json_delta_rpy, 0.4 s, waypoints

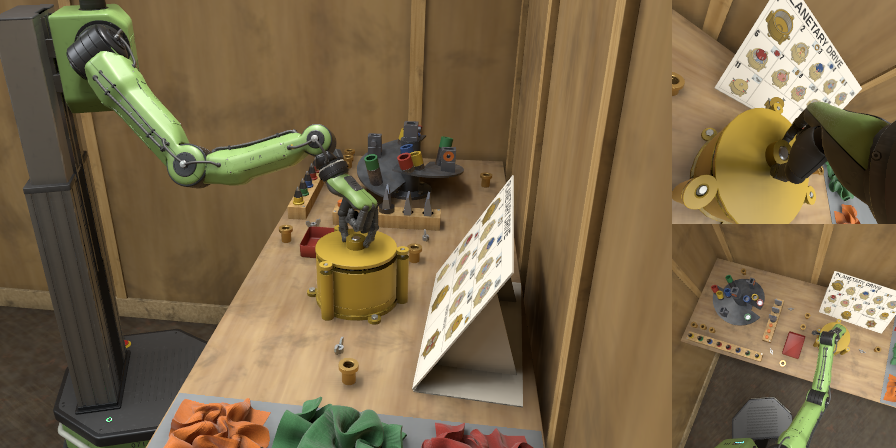R 591 -510 147, -14 -16 -98, 76 -66 0, 21, tips 16 22 124, 16 71 126, 6 45 63, -10 43 55. Base. Camera 345 -1721 782, 15 89 -44, 98 -18 -2

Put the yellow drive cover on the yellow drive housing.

{"arm": {"position": {"x": -0.7, "y": 0.8, "z": -8.3}, "rotation": {"roll": 0.1, "pitch": 0.0, "yaw": 0.0}, "grip": 0.06, "thumb": {"thumb_x": 1.5, "thumb_y": 29.0, "thumb_z": -9.0}, "index": {"index_x": 3.8, "index_y": -29.8, "index_z": -11.0}, "ring": {"ring_x": 0.0, "ring_y": 0.0, "ring_z": -0.1}}}
